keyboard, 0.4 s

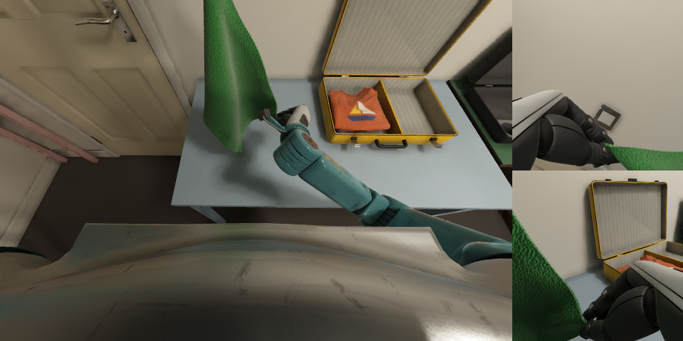R 72 401 351, -41 70 59, 78 -7 62, 0, tips 15 36 125, 21 51 126, 5 45 124. L -77 75 370, -25 84 48, -8 48 -88, 0, tips 15 -40 126, 23 -54 127, 4 -49 126. Base. Head 1 66. Camera 554, 0 91 41, 100 0 0

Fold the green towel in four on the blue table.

R> d24 r16 w8 k3 q10 l6 L> a22 f19 w5 k1 e7 l2
